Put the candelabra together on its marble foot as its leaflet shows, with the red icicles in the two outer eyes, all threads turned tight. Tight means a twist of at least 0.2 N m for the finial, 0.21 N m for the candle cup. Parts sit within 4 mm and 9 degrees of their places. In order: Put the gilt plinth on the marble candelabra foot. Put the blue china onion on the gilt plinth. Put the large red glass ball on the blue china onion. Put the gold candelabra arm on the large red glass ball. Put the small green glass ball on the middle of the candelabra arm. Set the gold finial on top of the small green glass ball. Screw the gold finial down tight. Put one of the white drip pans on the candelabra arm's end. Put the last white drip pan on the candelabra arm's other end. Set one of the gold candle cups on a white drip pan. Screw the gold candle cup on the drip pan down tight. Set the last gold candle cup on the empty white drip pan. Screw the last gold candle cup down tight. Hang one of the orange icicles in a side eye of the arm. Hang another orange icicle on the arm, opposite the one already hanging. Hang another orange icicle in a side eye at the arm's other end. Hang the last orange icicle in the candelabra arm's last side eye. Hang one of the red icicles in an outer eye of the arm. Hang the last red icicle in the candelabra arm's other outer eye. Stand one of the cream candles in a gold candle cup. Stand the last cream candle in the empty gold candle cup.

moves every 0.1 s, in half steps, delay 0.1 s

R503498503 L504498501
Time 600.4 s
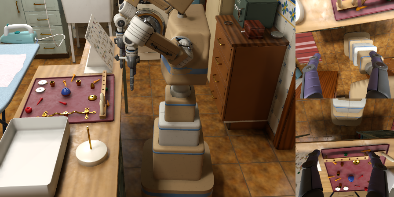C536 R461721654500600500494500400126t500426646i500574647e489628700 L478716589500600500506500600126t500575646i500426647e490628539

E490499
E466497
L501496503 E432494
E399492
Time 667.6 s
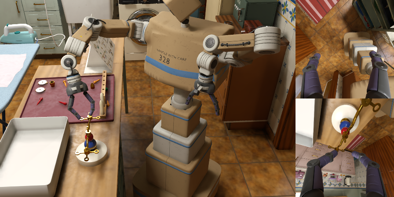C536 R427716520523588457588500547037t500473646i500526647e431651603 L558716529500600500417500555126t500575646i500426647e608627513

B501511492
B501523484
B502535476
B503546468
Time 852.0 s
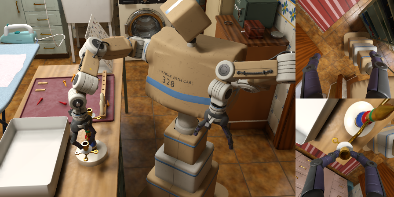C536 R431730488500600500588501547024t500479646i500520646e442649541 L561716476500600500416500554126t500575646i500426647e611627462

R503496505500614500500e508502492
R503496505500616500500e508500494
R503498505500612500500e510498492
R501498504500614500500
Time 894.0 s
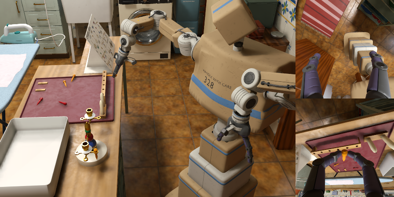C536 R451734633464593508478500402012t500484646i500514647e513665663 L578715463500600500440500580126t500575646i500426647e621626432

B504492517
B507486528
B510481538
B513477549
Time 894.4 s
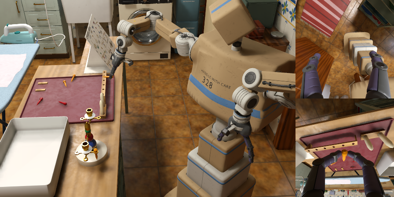C536 R444733628463593507482500402012t500484646i500514647e505665661 L579716463500600500436500577126t500575646i500426647e622626435

B516473557
B518469566
B520466571
B522464577
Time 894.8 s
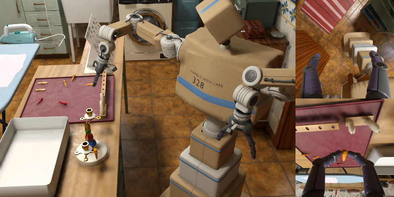C536 R421734607463593501498500400012t500485646i500514647e476665649 L581715466500600500425500566126t500575646i500426647e628626445

B523462581
B523461584
B523461583
B524461583
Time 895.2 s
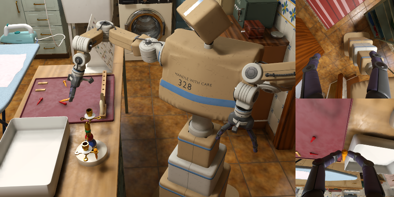C536 R395734572464593492521500402012t500485646i500514647e439665625 L582715471500600500412500547126t500575646i500426647e634626461

B522463578
B521464576
B519467570
B518470563
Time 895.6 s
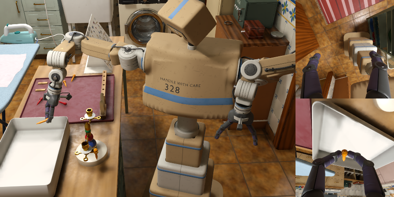C536 R376734526467593483546500411012t500485646i500514647e402665585 L583715477500600500403500522126t500575646i500426647e636626482

Rt500504499i500492497 B515474555
B512478546
B510483536
B507488526
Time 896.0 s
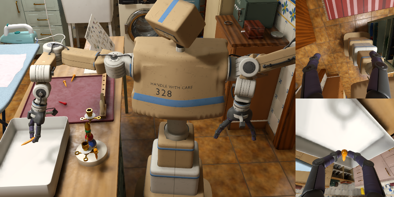C536 R371734497470593478558500419013t500484646i500513647e389665562 L583715480500600500400500507126t500575646i500426647e634626493

B504493515
hold
hold
hold
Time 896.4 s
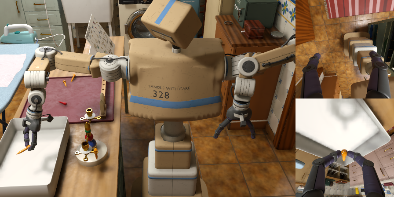C536 R370733490471593477561500421013t500484646i500513647e387665557 L583715481500600500400500504126t500575646i500426647e634626494

hold
hold
R516492515505506491500e503474491
R535486530512514481500e505450486
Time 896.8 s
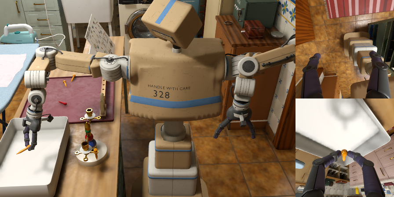C536 R370734490471593477561500421013t500484646i500513647e387665557 L583715481500600500400500504126t500575646i500426647e634626494

R556482545520522470500e508438483
R572478552524530460500t500507498i500490496e511438480
R582476553526536453500t500508497i500488495e512444484
R586476551523540447500t500509496i500487494e514450491
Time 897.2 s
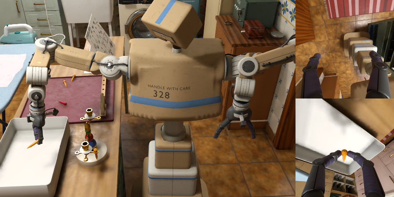C536 R383730500491599495546500411012t500484646i500513647e389651555 L583715481500600500400500504126t500575646i500426647e634626494

R587478541520544444500t500510496i500485493e516454498
R587478530517546442500t500511496i500484493e514462502
R582480512511548442500e511474505
R573480495505548442500e505494515
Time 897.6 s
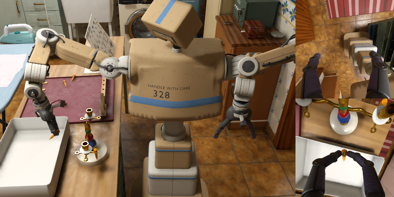C536 R401727507529596505516500401011t500485646i500512646e392643555 L583715481500600500400500504126t500575646i500426647e634626494

R563478480501548441500e495520523
R550476470495542441500
R536474457491536439500
R523476447487532441500
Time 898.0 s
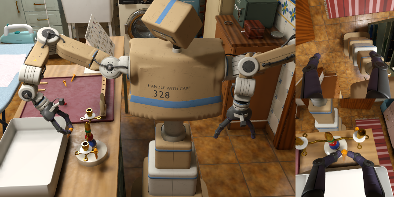C536 R414722502564576490485500401011t500485646i500512646e390649559 L583715481500600500400500504126t500575646i500426647e634626494

R517490442486526448500
R515510446487518458500
R513528460491510475500
R509534479495504490500
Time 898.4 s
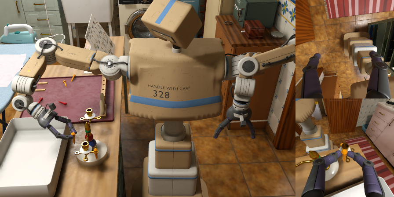C536 R417720491582551474470500405011t500485646i500512646e388659558 L583715481500600500400500504126t500575646i500426647e634626494

R507524493
Rt500508497i500489496
Rt500505498i500493497
hold
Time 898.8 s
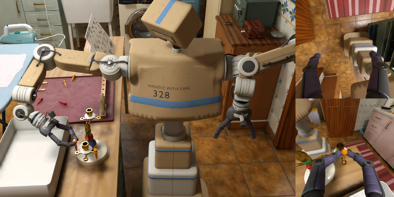C536 R419726488584547472468500405011t500485646i500512646e387663556 L583715481500600500400500504126t500575646i500426647e634626494

hold
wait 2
R501498501
hold
R501496501
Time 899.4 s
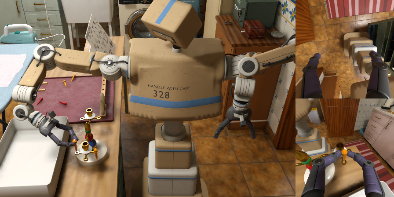C536 R418726488584547472468500405012t500484646i500513646e387663556 L583715481500600500400500504126t500575646i500426647e634626494

R501496501
hold
R503502503
R504510504
R504520504
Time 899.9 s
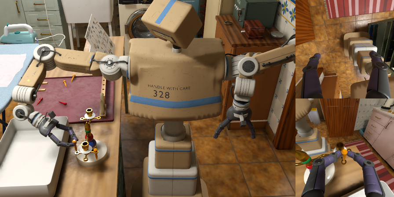C536 R418726488584547472468500405012t500484646i500513646e387663556 L583715481500600500400500504126t500575646i500426647e634626494

R503526503
R502530504
R502534504
R503534503
